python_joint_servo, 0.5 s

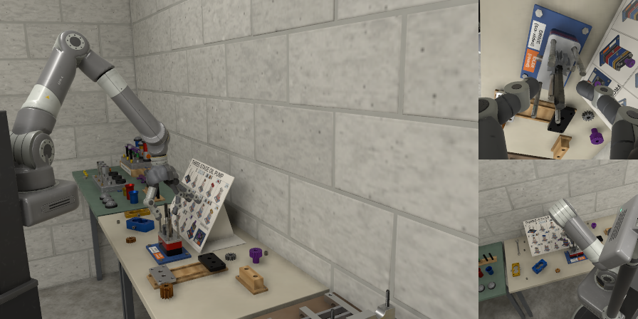R joints -20 37 -47 127 31 37 -47, 446 -179 153, -2 -10 -99, 95 -31 1, 47, tips 0 -36 175, 30 125 157, 0 34 178, -30 124 157. Torso joints 868. Base. Camera -707 -1123 645, 86 47 -21, 48 -88 -3
arm.servo_j([-0.354, 0.637, -0.827, 2.212, 0.539, 0.651, -0.829])
arm.gripper.move(0.047)
arm.move_thumb(0.000, -0.036, 0.175)
arm.move_index(0.030, 0.125, 0.157)
arm.move_middle(0.000, 0.034, 0.178)
arm.move_ring(-0.030, 0.124, 0.157)
torso.move(0.868)
base.move(0.000, 0.000, 0.000)

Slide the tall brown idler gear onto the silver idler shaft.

arm.servo_j([-0.209, 0.556, -0.917, 2.173, 0.397, 0.782, -0.978])
arm.gripper.move(0.048)
arm.move_thumb(0.000, -0.037, 0.175)
arm.move_index(0.030, 0.125, 0.158)
